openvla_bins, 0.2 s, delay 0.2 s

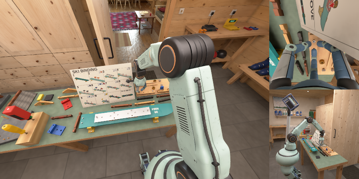R 40 2 775, 1 62 78, 38 -73 57, 19, tips 0 -17 146, 16 9 147, -15 9 147. Base. Head -9 52. Camera 678, 0 -62 -78

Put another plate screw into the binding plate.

128 134 136 128 128 128 35 128 128 128 128 128 128 128 128 128 128 128 128 128 128
